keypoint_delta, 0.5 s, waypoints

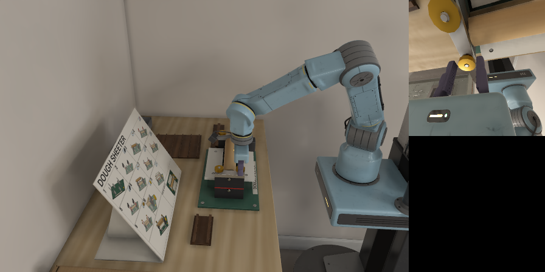R 110 655 947, 0 100 0, 8 0 100, 38. Base. Camera 783, 0 50 87, 100 1 0

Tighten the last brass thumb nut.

R483500490556500533443500470 B500500500
